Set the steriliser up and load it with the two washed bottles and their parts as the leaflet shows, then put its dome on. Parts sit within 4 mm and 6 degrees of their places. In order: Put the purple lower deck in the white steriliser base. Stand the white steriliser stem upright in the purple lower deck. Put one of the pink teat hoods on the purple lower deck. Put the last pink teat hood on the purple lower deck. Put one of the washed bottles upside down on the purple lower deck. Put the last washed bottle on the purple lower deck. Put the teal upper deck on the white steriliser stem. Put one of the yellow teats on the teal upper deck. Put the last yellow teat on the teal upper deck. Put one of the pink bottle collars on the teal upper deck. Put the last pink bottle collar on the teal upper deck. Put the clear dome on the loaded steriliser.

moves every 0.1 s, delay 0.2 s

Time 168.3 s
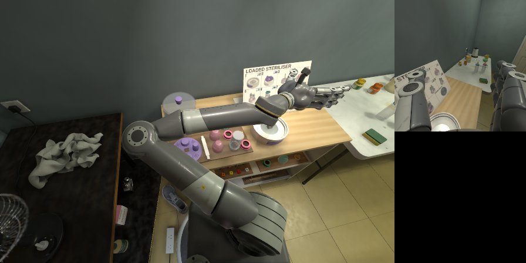C555 R613600376582507557557495418152t500408676i530590678m500590678r470590678e461605315

hold
R500499500
R500495500e500495500
R500490500e500490500
R500485500e500486500
R500482500e500482500
R500477500e500477500
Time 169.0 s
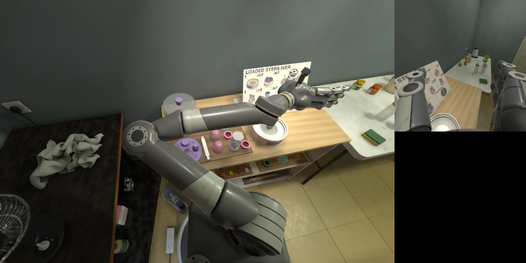C555 R613599376582507557557495418152t500408676i530590678m500590678r470590678e461604315

R500474500e500473499
R500474500e500473499
R500476500e500475500
R501478500e500478500
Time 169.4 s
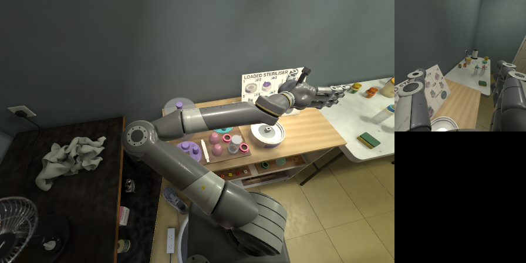C555 R613598376582507557557495418152t500408676i530590678m500590678r470590678e461602315

R501480500e500481500
R500484500e500485500
R500485500e500486501
R500482500e500483501
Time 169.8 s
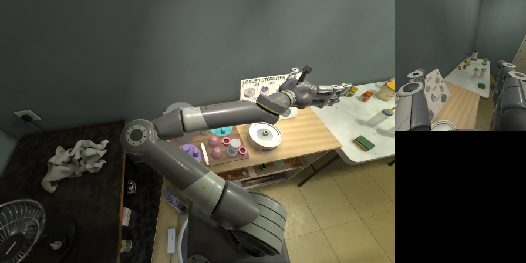C555 R614597376582507557557495418152t500408676i530590678m500590678r470590678e461602315

R500479500e500479500
R500479500e500478500
R500479500e500479500
R500480500e500481500
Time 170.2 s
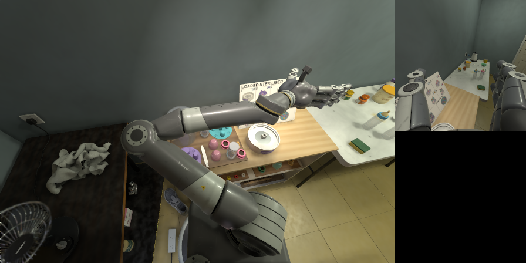C555 R613598376582507557557495418152t500408676i530590678m500590678r470590678e461602315

R500480500e500481500
R500479500e500480500
R500480500e500480500
R500481500e500480500
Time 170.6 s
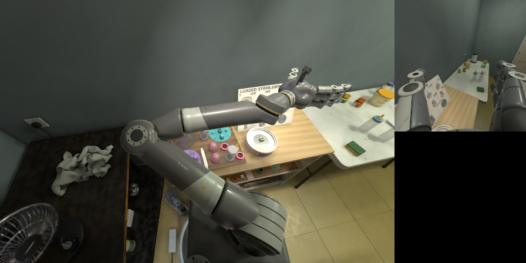C555 R613598376582507557557495418152t500408676i530590678m500590678r470590678e461602315

R501480500e500480501
R501479499e500479501
R500478499e500479500
R500479500e500479500
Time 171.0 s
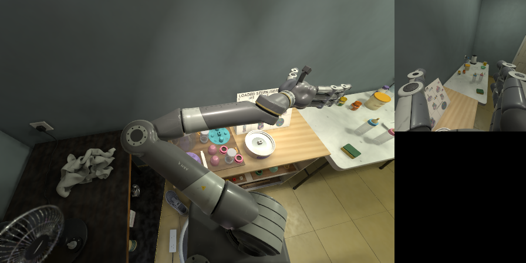C555 R614598376582507557557495418152t500408676i530590678m500590678r470590678e461602315

R500481500e500482500
R500486500e500486501
R500490500e500491501
R500495500
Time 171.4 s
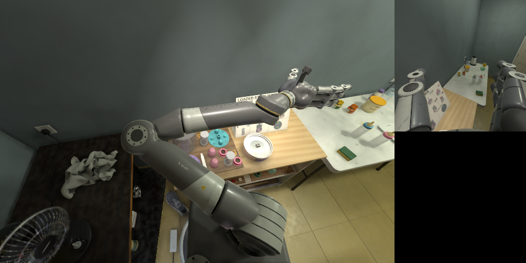C555 R613598376582507557557495418152t500408676i530590678m500590678r470590678e461603315

hold
hold
hold
hold
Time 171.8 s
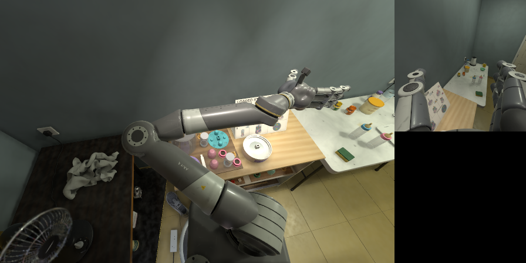C555 R613599376582507557557495418152t500408676i530590678m500590678r470590678e461605315

Ri500504499r500504499
Ri500514494r500514494
Ri500524486r500524486
Ri500521487r500521487
Ri500516489r500516489
Ri500513490r500513490
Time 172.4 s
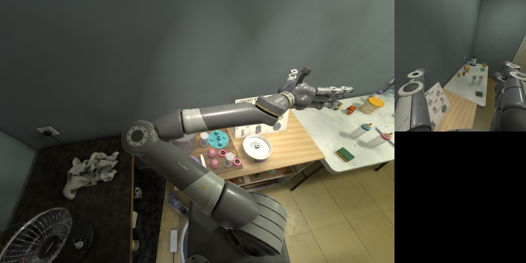C555 R613599376582507557557495418152t500407676i530612667m500590678r470612667e461605315

hold
hold
hold
R500501500
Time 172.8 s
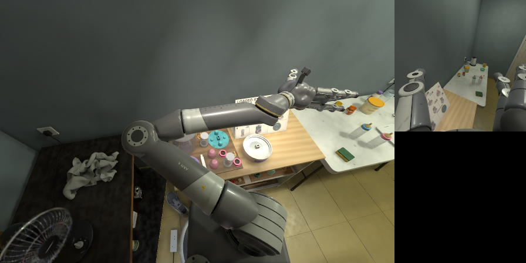C555 R613599376582507557557495418152t500407676i530624658m500590678r470624658e461605315

R500506500499501501500
R501515499496502503500e500497499
R500524499494502504500
R499533498493503505500e499495496
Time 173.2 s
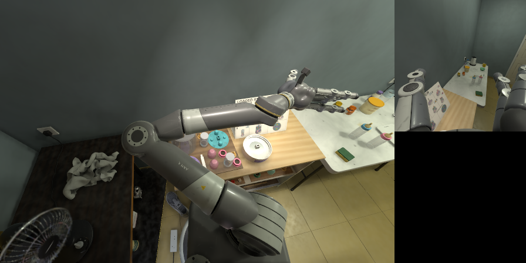C555 R613601376583509556556495417152t500407676i530624657m500590678r470624657e461604315

R498539496491504506500e497492494
R496543495488505506500e497490493
R493547494487505505500e497488491
R490548492486505504500e498487490
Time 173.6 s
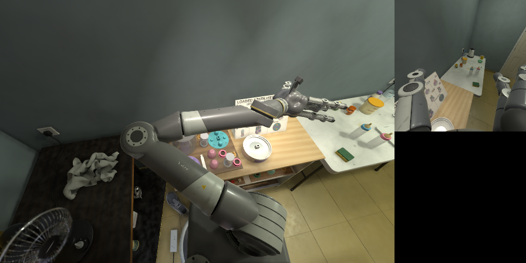C555 R613618374584521550553489416152t500407676i530624657m500590678r470624657e459604313

R487547491485504503500e497485489
R484545493484502502500e498482489
R481543495484500500500e498482489
R478539498485498498500e498482488
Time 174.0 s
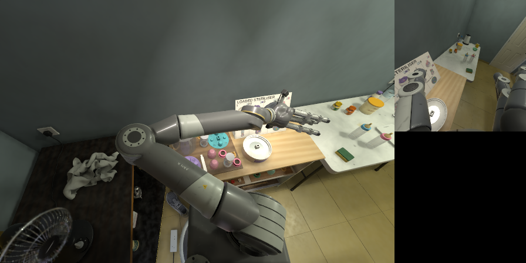C555 R608639371586534538548473417152t500407676i530624657m500590678r470624657e457601308

R474536502486495497500e498482488
R470534506488492496500e499482488
R466533510490489496500e499485488
R462531513491487497500e499488488
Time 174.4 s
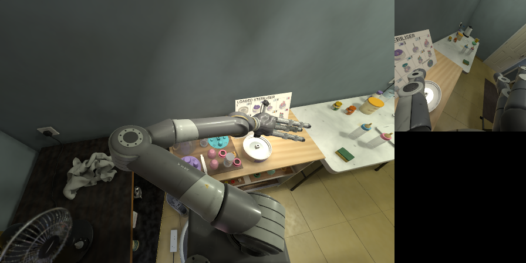C555 R597656371586538535551453428152t500407676i530624657m500590678r470624657e456595302

R456531517492485498500e498488487
R454530517493484499500e498488488
R453528515495483500500e500486489
R453526513496484502500e502485491
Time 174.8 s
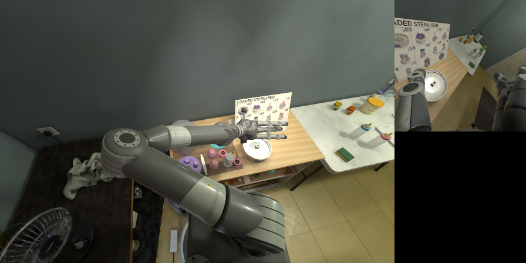C555 R579670377579539547561442446152t500407676i530624657m500590678r470624657e454592296

R455524511496485503500e502486493
R459521508497487503500e502488494
R466518506498489503500e503490497
R474514503498492503500e503491499
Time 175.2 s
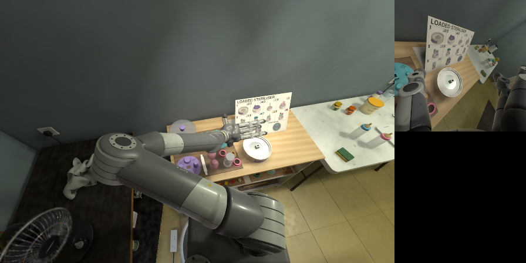C555 R559681383566544561572440466152t500407676i530624657m500590678r470624657e454589292

R483508502499495502500e502493500
R492504501499497501500e502495501
Re502496502
R501500499500500501500
